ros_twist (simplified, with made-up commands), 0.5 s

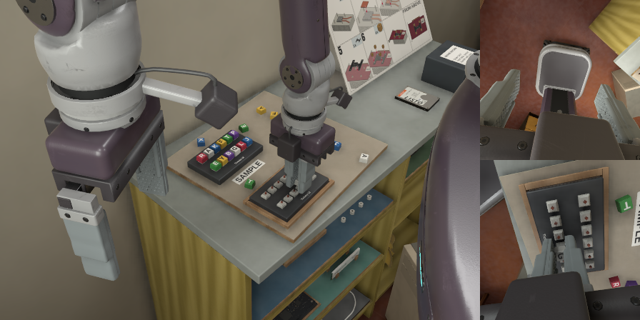R 321 -307 49, 0 0 -100, 92 -38 0, 14. L 404 86 328, 0 0 -100, 0 -100 0, 94. Camera 203 377 686, 24 -72 -65, -96 -30 -2

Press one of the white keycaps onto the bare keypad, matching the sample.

right_twist: {linear: {x: -0.001, y: 0.001, z: -0.015}, angular: {x: 0.02, y: 0.00, z: 0.00}}
right_gripper: {position: 0.000}
left_twist: {linear: {x: 0.000, y: 0.001, z: 0.000}, angular: {x: 0.00, y: 0.00, z: 0.00}}
left_gripper: {position: 0.094}
